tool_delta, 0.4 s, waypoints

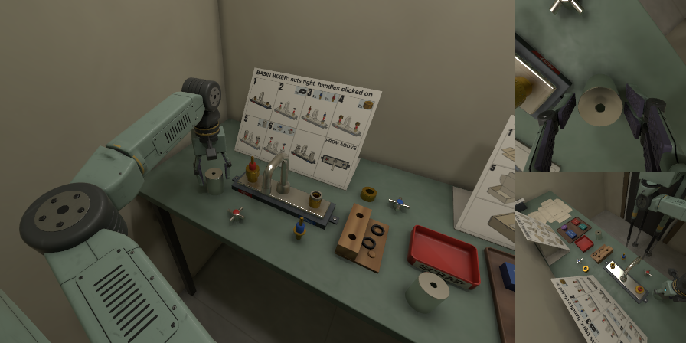R -128 464 544, 0 100 0, -97 0 -24, 66. Base. Head 31 40. Camera 523, 0 64 77, 100 0 0

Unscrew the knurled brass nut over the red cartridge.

R500499473500500500500 B500500500
